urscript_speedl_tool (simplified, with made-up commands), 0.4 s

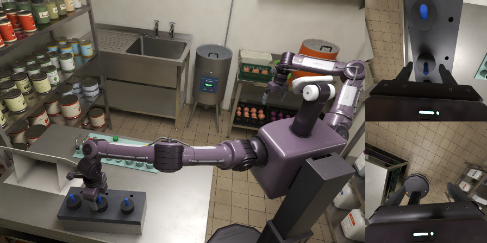R 570 755 1161, 0 100 0, 95 0 32, 110. L -300 909 574, 0 100 0, 17 0 99, 68. Base. Camera 1109, 4 63 78, 100 -6 0

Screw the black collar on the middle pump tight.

right: speedl(in_tool([0.000, 0.000, 0.000, 0.00, 0.00, 0.00]), a=5)
right: rq_move(0)
left: speedl(in_tool([-0.002, 0.002, 0.053, 0.00, 0.00, 0.00]), a=5)
left: rq_move(96)
set_base([0.000, 0.000, 0.000])
